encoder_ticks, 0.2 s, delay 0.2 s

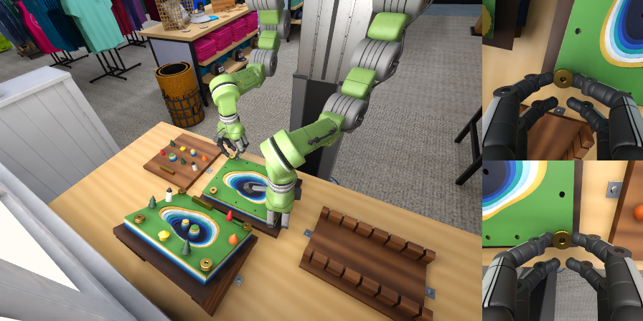R joints -7 -40 84 60 132 131 -135, 420 -155 65, 0 0 -100, 7 -100 0, 20, tips 19 -18 147, 18 18 146, -18 12 144, -18 -11 144. L joints -10 24 18 68 125 142 154, 580 108 64, 0 0 -100, -94 -34 0, 20, tips 18 18 146, 18 -18 146, -18 -13 145, -18 14 144. Torso joints 756. Base. Camera 873 235 622, -55 -44 -71, -54 83 -10
1964,1592,3008,2729,3551,3538,517,20,19,-18,147,18,18,146,-18,12,144,-18,-11,144,1933,2318,2252,2825,3467,3662,3805,20,18,18,146,18,-18,146,-18,-13,145,-18,14,144,756,0,0,2048

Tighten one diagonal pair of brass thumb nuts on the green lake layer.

1962,1598,2999,2735,3548,3546,562,6,18,-13,145,18,12,145,-18,13,145,-18,-13,145,1933,2322,2255,2814,3471,3657,3757,4,18,-1,137,18,8,134,-18,6,136,-18,-6,135,756,0,0,2048
